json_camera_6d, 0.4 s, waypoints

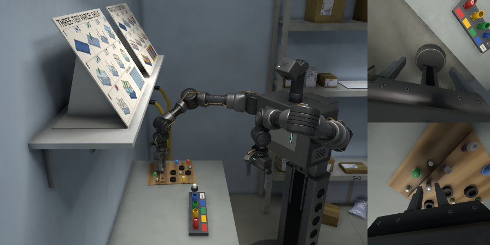R -131 273 2000, 1 93 37, 50 -33 80, 30. L 322 249 1447, 1 93 37, -50 -32 80, 110. Base. Camera 1060, -1 -93 -37
{"right": {"position": [-0.131, 0.273, 2.000], "rotation": [-0.867, -0.180, 0.464, 0.497, -0.328, 0.803], "gripper": 0.030}, "left": {"position": [0.322, 0.249, 1.447], "rotation": [-0.866, 0.193, -0.462, -0.501, -0.320, 0.804], "gripper": 0.110}, "base": [0.000, 0.000, 0.000]}

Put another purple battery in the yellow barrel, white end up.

{"right": {"position": [-0.131, 0.273, 1.999], "rotation": [-0.867, -0.180, 0.464, 0.498, -0.329, 0.803], "gripper": 0.009}, "left": {"position": [0.322, 0.249, 1.447], "rotation": [-0.866, 0.193, -0.462, -0.501, -0.320, 0.804], "gripper": 0.110}, "base": [0.000, 0.000, 0.000]}
